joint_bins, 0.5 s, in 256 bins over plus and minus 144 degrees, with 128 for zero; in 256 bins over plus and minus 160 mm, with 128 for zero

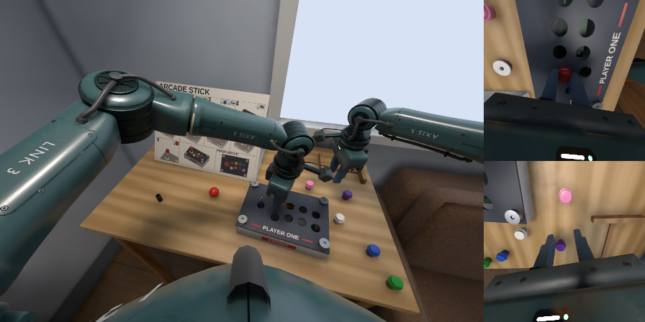R joints 87 51 -96 92 -92 82 -49, 498 -277 92, 0 0 -100, 100 1 0, 33. L joints 96 -5 -109 82 -80 72 -34, 406 -95 82, 0 0 -100, -88 47 0, 22. Torso joints 361. Base. Camera 112 2 513, 72 2 -69, 3 -100 0

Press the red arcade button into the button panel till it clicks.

128 128 128 128 128 128 128 77 126 127 127 126 127 127 128 35 128 128 128 128
